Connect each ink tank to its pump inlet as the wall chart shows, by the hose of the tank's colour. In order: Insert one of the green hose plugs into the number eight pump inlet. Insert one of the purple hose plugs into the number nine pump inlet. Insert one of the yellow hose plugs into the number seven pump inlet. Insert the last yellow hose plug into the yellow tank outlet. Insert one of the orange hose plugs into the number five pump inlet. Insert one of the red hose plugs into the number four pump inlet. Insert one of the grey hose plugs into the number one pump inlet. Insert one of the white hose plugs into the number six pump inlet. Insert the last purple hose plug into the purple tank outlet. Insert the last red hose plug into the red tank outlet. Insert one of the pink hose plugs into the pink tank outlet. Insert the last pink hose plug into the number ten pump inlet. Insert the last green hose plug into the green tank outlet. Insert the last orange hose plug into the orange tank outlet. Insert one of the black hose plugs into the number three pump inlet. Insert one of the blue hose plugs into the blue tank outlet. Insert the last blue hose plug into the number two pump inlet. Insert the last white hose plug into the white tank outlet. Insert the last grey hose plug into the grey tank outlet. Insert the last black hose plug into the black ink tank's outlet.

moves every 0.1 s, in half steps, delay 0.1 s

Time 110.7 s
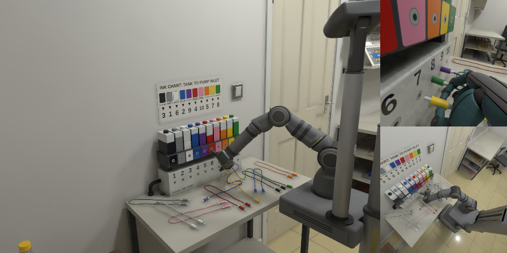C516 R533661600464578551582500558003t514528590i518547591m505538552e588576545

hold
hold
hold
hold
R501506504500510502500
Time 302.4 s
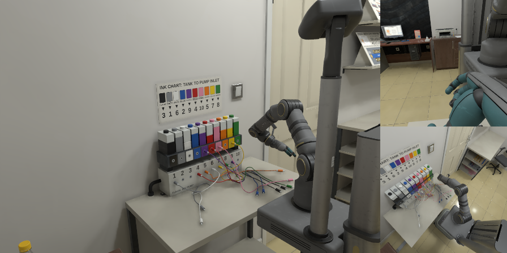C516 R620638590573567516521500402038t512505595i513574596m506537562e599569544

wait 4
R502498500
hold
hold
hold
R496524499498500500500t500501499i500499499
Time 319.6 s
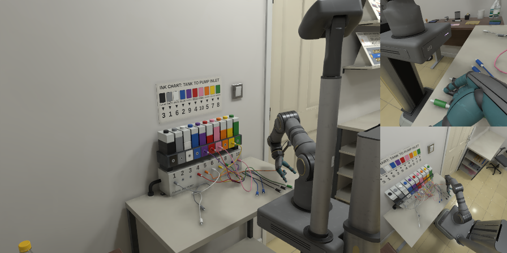C516 R615665579559566454427519435052t513496604i513582606m505537562e601585555

hold
hold
R500510502502504500500
R501520504504506501500
R501528504
R501526504
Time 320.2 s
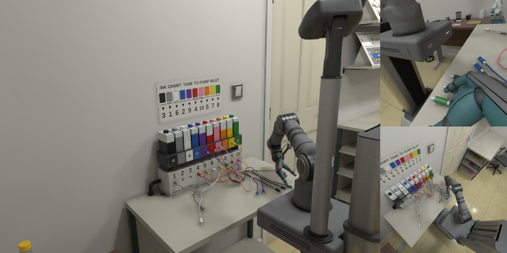C516 R615668578559566453426519435052t513496604i513582606m505537562e601588557

R503518503500502500500
R508508506
R511502510
R513500511
R513500511
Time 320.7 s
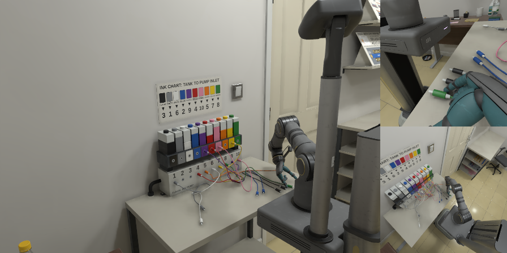C516 R616672580558566452425519436052t513496604i513583606m505537562e602591558

R511498510
R505486505
R500474500
R497476497
hold
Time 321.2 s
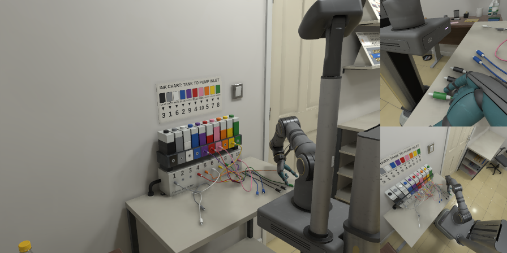C516 R618670581558566452425519436052t513496604i513583606m505537562e603591558

hold
hold
R498498499496500501500t500502499i500499499
R495498495493500504500t500506496i500493493
R492498492491500504500t500511490i500489487
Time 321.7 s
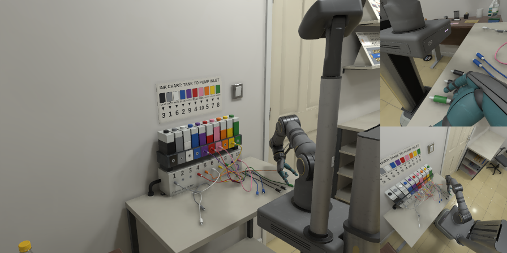C516 R618668581558566452425519436051t513496604i513582606m505537562e603590558

R492500492489500505500t500512487i500490487
R492498492489500505500t500510490i501491492
R492500492489500505500t500509494i501490497
R492498492491500504500t501510498i501490499
R492500492491500504500t501505499i501495500
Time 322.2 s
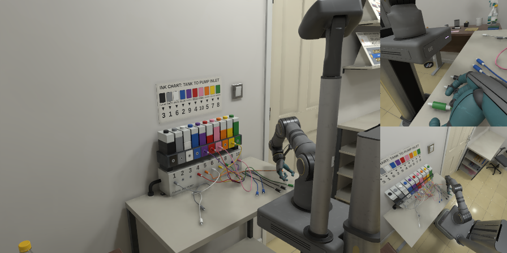C516 R616668579555564447425511435026t513512591i513565592m505537562e603593559

R492498492489502507500i500495500
R492500492489502507500i500497500
R492498492489500505500
R492500492491500504500t500503500i500499500
R493502496t500504500
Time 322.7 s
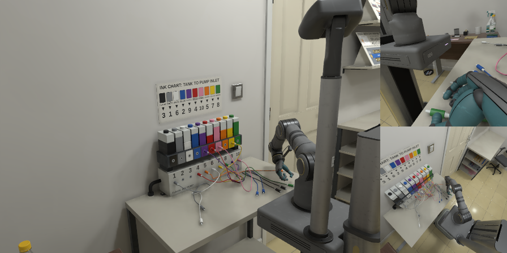C516 R614668577552562442424503435017t514518590i514557592m505537562e604595559

R497506497t500502499i501497499
R500510500t500505498i501493497m500500498
R500512500t500501500i500499500m500499500
R500512500t500501501i499503501m500500501
R500510500
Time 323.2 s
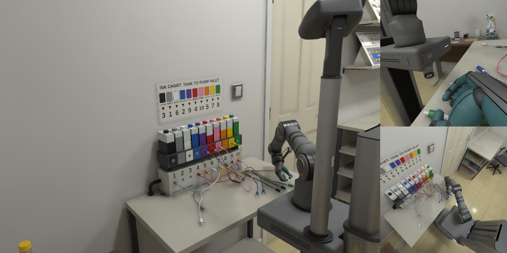C516 R613669576552561440424500435010t514523589i515553590m505537561e604597560

hold
hold
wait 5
R500498498
hold
hold
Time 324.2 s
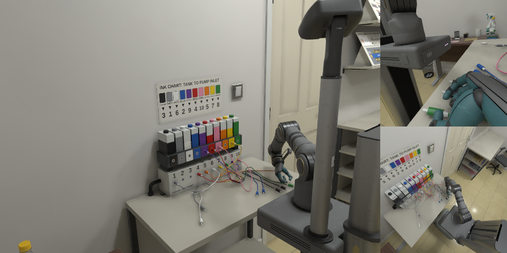C516 R613670576552561440424500435012t514522591i514557592m505537563e604598560

hold
R505506495498484499500
R508514490496472499500
R507520488498474499500
R506522490
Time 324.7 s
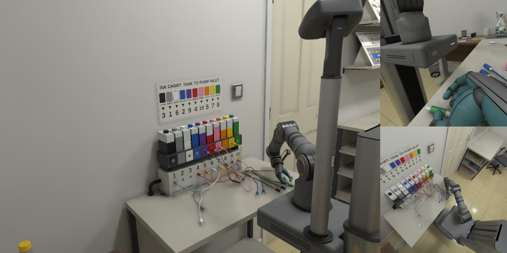C516 R614672575558560445431499427012t514522591i514557592m505537563e602598560

R505520495
R503518497
R502512500
hold
hold
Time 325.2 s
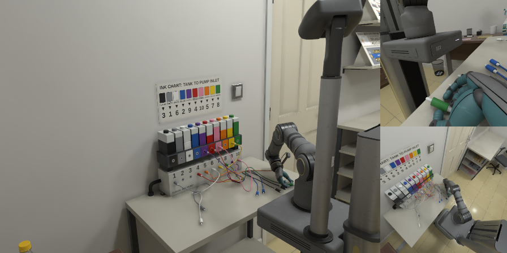C516 R615676574560560447433500425012t514522591i514557592m505537562e602599560

hold
R500500500
hold
hold
Rt501505500i501495500
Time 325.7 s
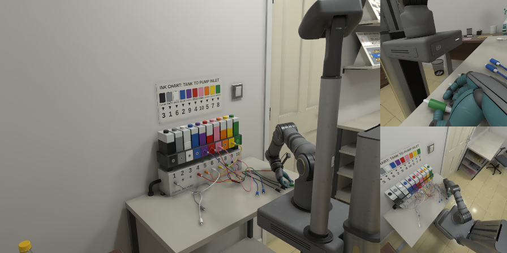C516 R615676574560560447433500425012t514522591i514557592m505537563e602600561

hold
Rt500504500i500495500
Rt499498500i500495500
Ri500495500
Ri501495500
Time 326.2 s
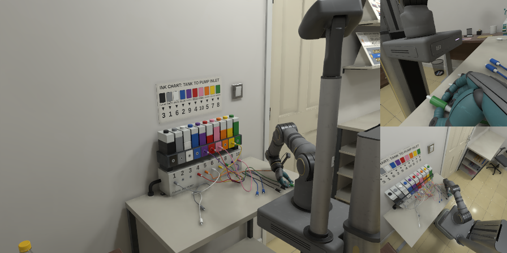C516 R615676574560560447433500425007t514525591i515551592m505537563e602600561

Ri501495500
Ri500495500
Ri500497500
Rt501506498i501496497m500500499
Rt502512495i502491493m500500497
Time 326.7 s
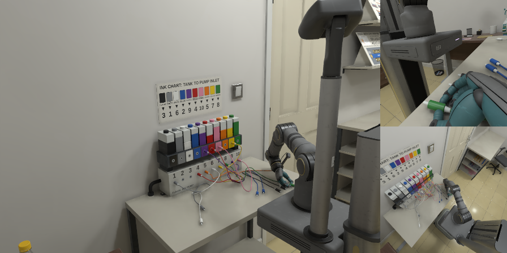C516 R615676574560560447433500425006t514523591i515546593m505537563e602600561

Rt502516493i503487491
Rm500500497
hold
Rt502515493i503486491m500500497
hold
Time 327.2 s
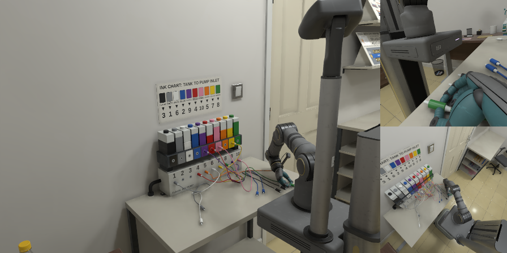C516 R615676574560560447433500425004t514526590i516546592m505537560e602600561

hold
Rm500500497
hold
hold
R497474503502502493500t502518491i504483488m500500498
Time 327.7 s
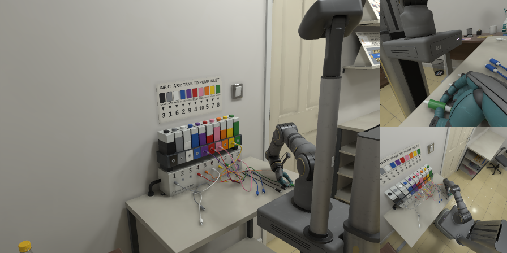C516 R615676574560560447433500425003t515526590i516546592m505538556e602600561

R493450504508504484500t503522487i505480484m500500498
R484432510520508466500t503523486i505479482m500500498e466436478
R479432514533512451500m500500498
R472442519543518440500
R470452522546522437500
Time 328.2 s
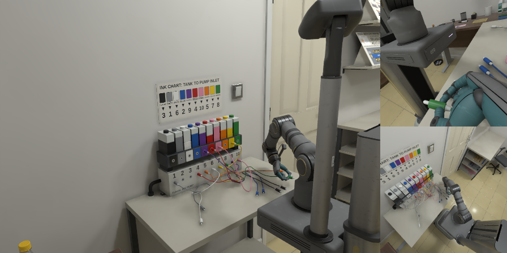C516 R613664576569553451432525431003t514526591i516546593m505538553e597590557

R470464522549526440500
R471470524552528444500
R471474524555532447500
R471476524558534451500
R471478526562538458500
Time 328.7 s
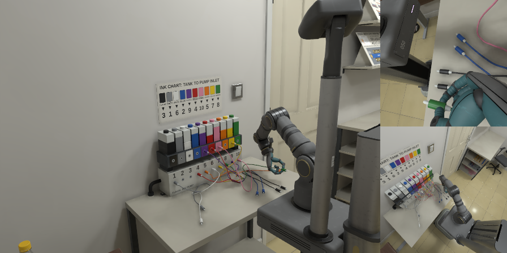C516 R606656581580538453444576466003t514527591i516546593m505538553e587580549

R471478526563540464500
R471476526564544468500
R471476526563544472500
R470474528566546477500
R470474528566546484500
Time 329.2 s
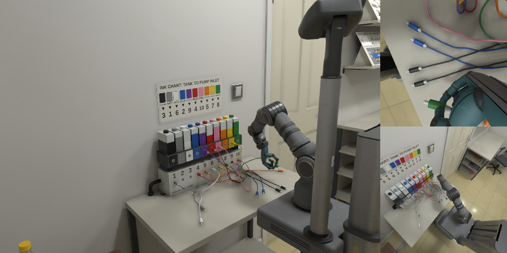C516 R600651587574541446466591524003t514527591i516546593m505538553e581572540

R472472528568550491500
R471472526565552498500
R471470526565552502500e491468447
R471470526564552507500e491472447
R471472526563554511500
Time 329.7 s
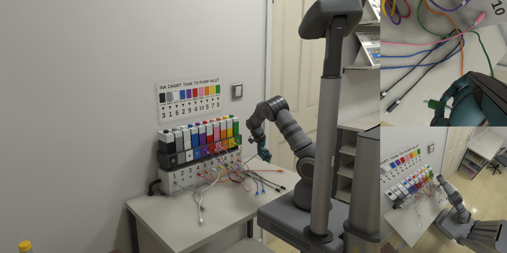C516 R592646593554566448490566575003t514527591i516546593m505538553e578564529

R473472523562554517500
R473472523559554522500
R473472523558554525500
R473474523555556530500
R473474523553556532500
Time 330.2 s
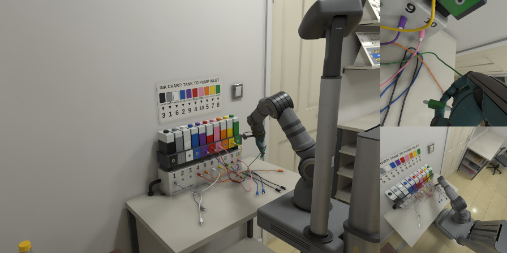C516 R585641599523592469521526594003t514527591i516546593m505538553e578558518

R473474523552554536500
R473476523552554536500
R471478524551552541500
R467478527551552541500
R463480532550548545500
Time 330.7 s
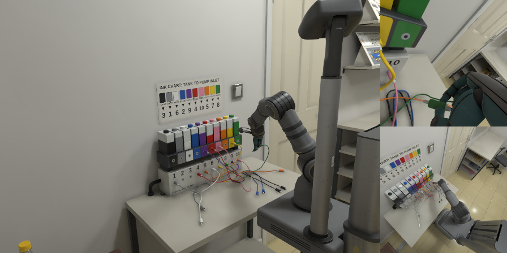C516 R577635605489599507556501583003t514527591i516546593m505538553e576556508

R458482537550546545500
R456488546544540545500
R453492553539532540500
R456498554526520529500
R463502548516512516500
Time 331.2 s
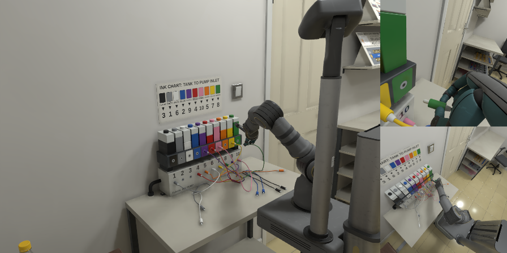C516 R567632616466582546579499561003t514527591i516546593m505538553e564564504

R477504532506504509500
hold
hold
hold
hold
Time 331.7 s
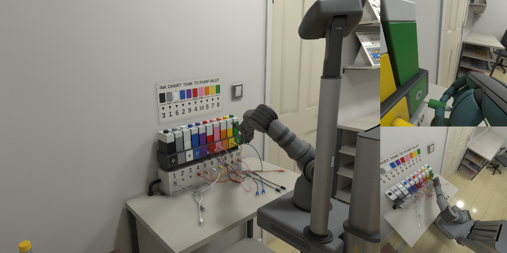C516 R563632621463578551581501558003t514527591i516546593m505538553e560568508

R500496506507504504500
R500494510512506507500
R497496513512506507500
R497498513
R495500512
R494500510
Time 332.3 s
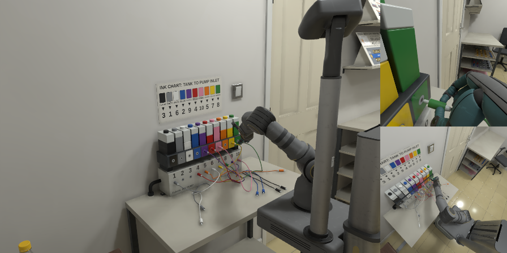C516 R562631623462573556583500556003t514527591i516546593m505538553e558570507

R496500507
hold
R499498502500500500500
hold
hold
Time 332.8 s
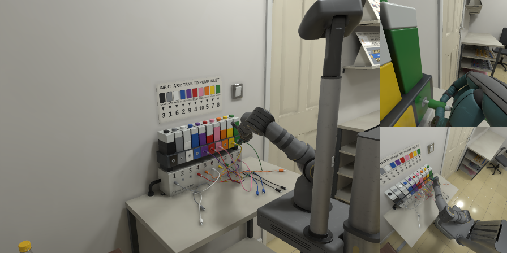C516 R561631624462573556583500555003t514527591i516546593m505538553e558571508

R495502503
R489502507
R486504512
R483502515
R481502515
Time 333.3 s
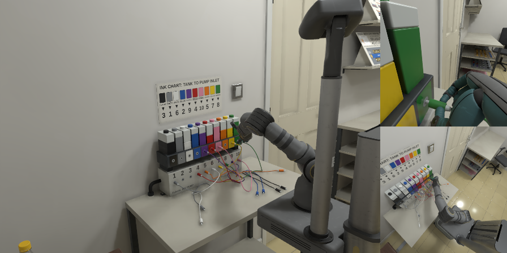C516 R561631625462573557583500555003t514527591i515546593m505538553e557572509

R479502516
R479502516
R483502513
R496500501
R505500495
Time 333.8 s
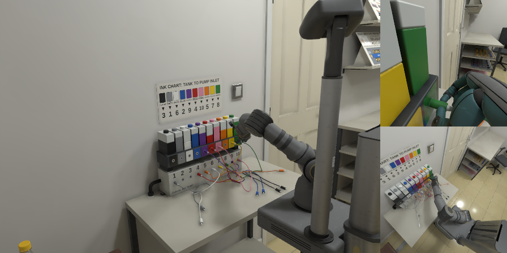C516 R559632626463573557584500555002t513528590i515547593m505538553e557573510

R503500497
R502500500
R499500502
hold
hold
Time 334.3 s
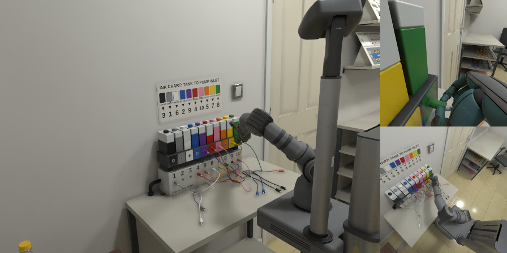C516 R560632626462573557583500555002t514527590i515547593m505538553e557572510

Rt502517490i504482487
Rt500506497i501493496
Rt500499500i500501500
Rt500498500
Rt500498500i500502500
Rt500497500i500502500
Rt500494500i499506499m500500501
Rt500494500i499510498m500499505
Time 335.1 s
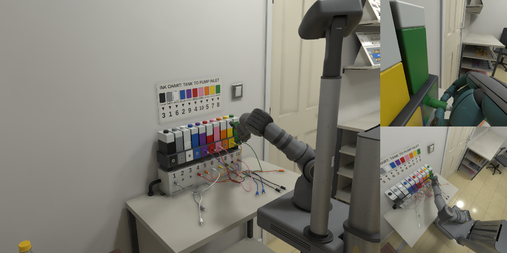C516 R559632626462573556583500556007t514525590i515550593m505538553e557572510

Rt500498500i499507498m500500505
Ri500503499m500500505
Rm500500505
Ri500499500m500499505
R504496499m500500504
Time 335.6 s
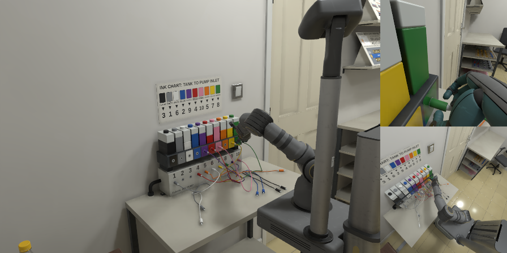C516 R559632626462573556583500556014t514521590i514558591m505537558e557572510

R510476489m500500504
R521452478498498499500t500501500
R541436475483490488500m500500501
R563436480467478475500m500500499
R581450492453468462500
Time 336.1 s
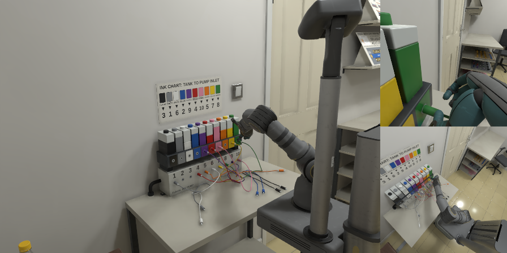C516 R563625623463576554582500557013t514522590i514557591m505536564e561567507

R589466501447460453500
R592480504445458446500
R594492505447458443500
R594508503452458440500
R594528503458458438500
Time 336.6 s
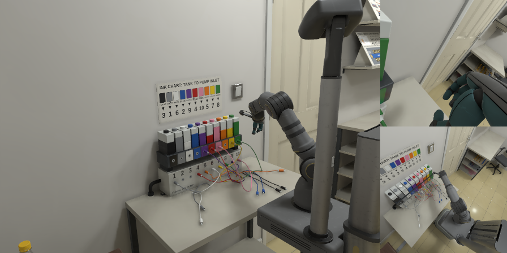C516 R583618621486598512563500578012t514522590i514557591m505536563e578558516

R587556501464460437500
R582582500468462438500
R574604498473466441500
R567618498478468444500
R559630498485470448500
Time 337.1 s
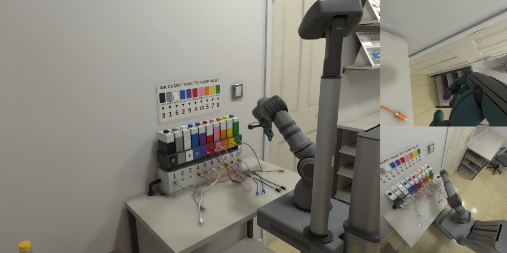C516 R604632620534593486536501593012t514522590i514557591m505536563e575564526

R551636498488472453500
R540632496492476461500
R532620496495482470500
R520600497497488480500
R512578499500494490500
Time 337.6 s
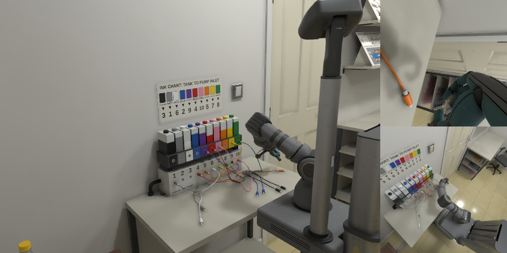C516 R616660620566574488517501599012t514522590i514557591m505536563e562584535

R504546499
R502520500
hold
hold
hold
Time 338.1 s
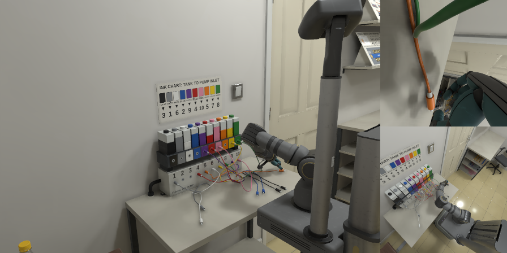C516 R618670619570571489514501599012t514522590i514557591m505536563e559593537

R500504502501500498500
R500510502
R500518502
R500520502500500498500
R500520502
R500516502
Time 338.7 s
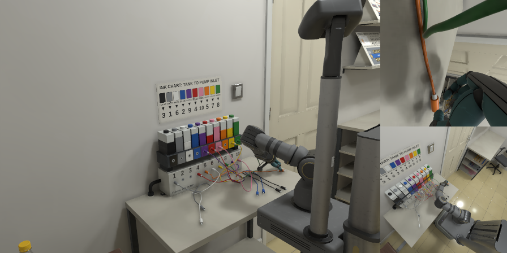C516 R618672620571570490514500599012t514522590i514557591m505536563e558596537

R500512500
hold
R500502500
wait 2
Rt501504500i501495500
R500502502
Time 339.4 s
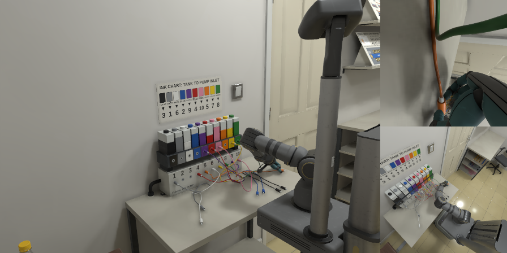C516 R618675620571569490514500599012t514522590i514557591m505536563e557598537

Rt501504500i501495500
Ri500495500
Rt500502500i500495500
Ri500495500
Rt500500499i500498499m500500499
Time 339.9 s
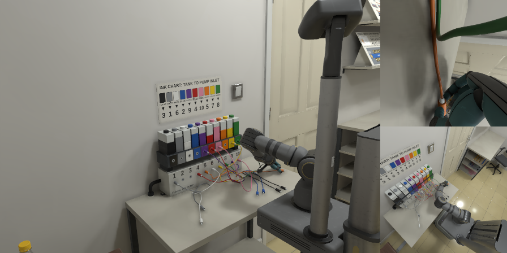C516 R618676620571569490514500599004t515527590i515550592m505536563e558599538

Rt500506497i501494496m500500498
Rt501511494i502490493m500500497
Rt501512494i502489493
Rt501510496i502491495m500500497
Rt501506498i501494497m500500497
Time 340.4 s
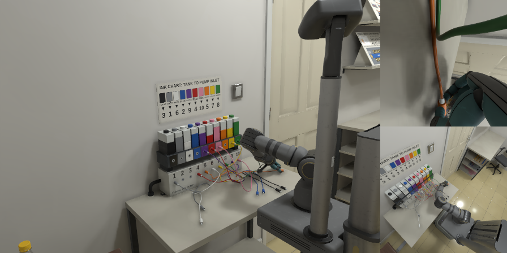C516 R618676620571569490514500599003t515527590i516548591m506536560e558599538

Rt502506498i499493497
Rt502507497i500492496m500500497
Rt501508497
R502500500t501509496i500491495m500500497
Ri501491495
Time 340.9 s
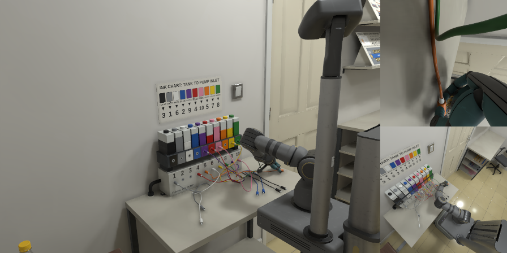C516 R618676620571569490514500599003t515527590i516548592m506537556e557599538

Rm500501498
Rt501506498i501494497
Rm500501499
Rt501503499i501497499
Rt500500499i500499500m500499501
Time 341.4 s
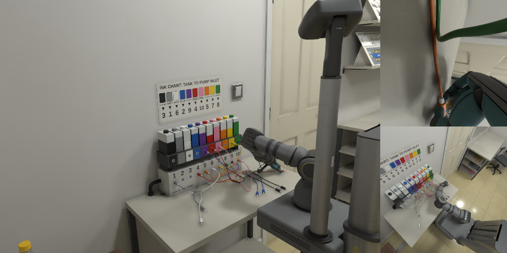C516 R618676620571569490514500599004t515527590i515548592m506537553e557598538

Rt500499500i500501500m500499501
Rt500498500i500502500
Rt500498500i500503500
Rt500497500
Rt500498500
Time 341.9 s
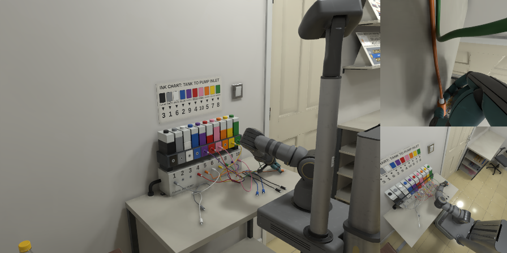C516 R618676620571569490514500599006t515525590i515550592m506537554e557598537

Rt500501500
Rt500501500
R500498500
hold
Ri500502500m500500501
Rm500500504
Rt500501500m500500505
Rm500500505
